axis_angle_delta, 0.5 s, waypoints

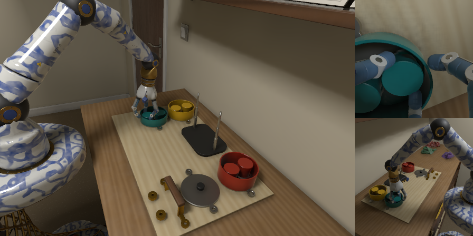R 501 171 55, -13 -2 -99, -57 82 6, 50, tips 0 -33 147, 23 13 146, -33 21 146. Base. Camera 242 -639 589, 39 74 -54, 90 -44 5

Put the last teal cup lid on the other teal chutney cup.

rotation: 0.57 0.81 0.14 0.4; gripper: 6.6; thumb: 0.0 -0.9 0.0; index: 1.0 0.6 0.1; middle: -0.7 0.3 0.0
base: 0.0 0.0 0.0
